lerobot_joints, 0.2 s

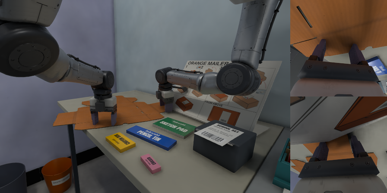R joints -3 -10 6 97 -20 -88 112, 392 -243 24, 8 -20 -98, -86 48 -17, 66. L joints 38 21 -75 79 43 -75 9, 449 90 15, 0 0 -100, -75 -66 0, 67. Torso joints 497. Base. Camera -85 368 260, 70 -67 -23, -69 -72 1
{"right_j1.pos": -2.9, "right_j2.pos": -9.7, "right_j3.pos": 5.9, "right_j4.pos": 97.4, "right_j5.pos": -20.1, "right_j6.pos": -87.6, "right_j7.pos": 112.3, "right_grip.pos": 70, "left_j1.pos": 37.6, "left_j2.pos": 20.9, "left_j3.pos": -75.4, "left_j4.pos": 78.9, "left_j5.pos": 43.4, "left_j6.pos": -74.8, "left_j7.pos": 9.2, "left_grip.pos": 71, "t1.pos": 497.0, "forward.pos": 0.0, "left.pos": 0.0, "turn_left.pos": 0.0}

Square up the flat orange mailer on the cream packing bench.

{"right_j1.pos": -3.2, "right_j2.pos": -9.7, "right_j3.pos": 6.0, "right_j4.pos": 98.0, "right_j5.pos": -19.9, "right_j6.pos": -87.7, "right_j7.pos": 112.1, "right_grip.pos": 31, "left_j1.pos": 36.9, "left_j2.pos": 20.6, "left_j3.pos": -75.7, "left_j4.pos": 77.6, "left_j5.pos": 43.4, "left_j6.pos": -73.3, "left_j7.pos": 8.3, "left_grip.pos": 72, "t1.pos": 496.1, "forward.pos": 0.1, "left.pos": 0.0, "turn_left.pos": 0.0}
